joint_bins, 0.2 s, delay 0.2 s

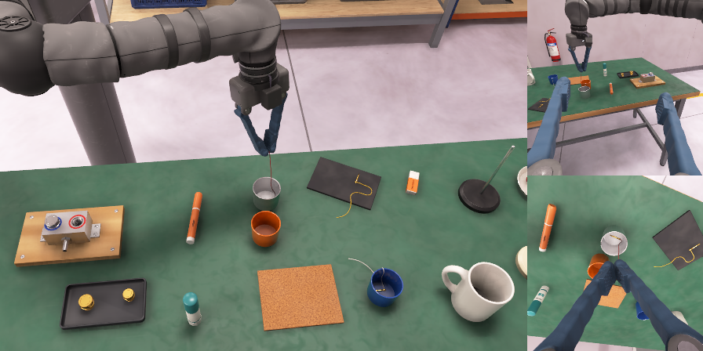R joints 101 42 -104 89 -123 100 -125, 618 -280 988, 14 -12 -98, 63 78 0, 0. L joints 7 31 6 129 -96 86 -79, 396 116 1097, 14 -99 -7, -97 -13 -19, 124. Camera 760 -855 1657, -15 60 -79, 96 28 3

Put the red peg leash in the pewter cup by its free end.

125 130 128 132 126 125 131 0 128 128 128 128 128 128 128 255
